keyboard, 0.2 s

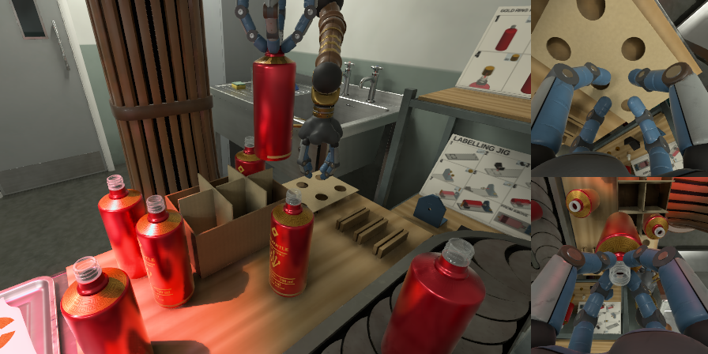R 18 33 560, 0 100 -1, 16 1 99, 19, tips 0 -19 177, 20 0 178, 1 20 177, -19 0 178. L 168 412 781, 0 100 0, -59 0 81, 42, tips 0 30 179, 30 0 179, 0 -31 179, -31 0 179. Base. Camera 519, 1 49 87, 100 -1 0

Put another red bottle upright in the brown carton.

R> d10 f32 w27 x15
